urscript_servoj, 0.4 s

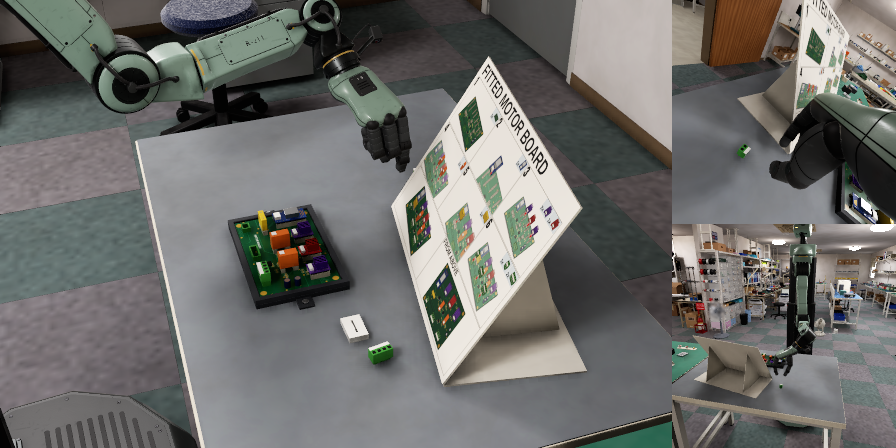R joints -7 24 74 -45 -89 88, 689 -73 64, 15 -11 -98, 14 -98 13, 14, tips 20 33 148, 20 80 150, 8 52 90, -13 49 80. Torso joints 702. Base. Camera 160 -1238 819, 28 77 -57, 93 -36 -4
servoj([-0.1297, 0.4148, 1.2955, -0.7768, -1.5516, 1.5422])
rq_move(224)
set_thumb([0.020, 0.033, 0.148])
set_index([0.020, 0.080, 0.150])
set_middle([0.008, 0.052, 0.090])
set_ring([-0.013, 0.049, 0.080])
set_torso([0.702])
set_base([0.000, 0.000, 0.0000])

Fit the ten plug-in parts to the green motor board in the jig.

servoj([-0.1683, 0.6345, 0.9187, -0.7861, -1.5944, 1.7871])
set_middle([0.008, 0.052, 0.089])
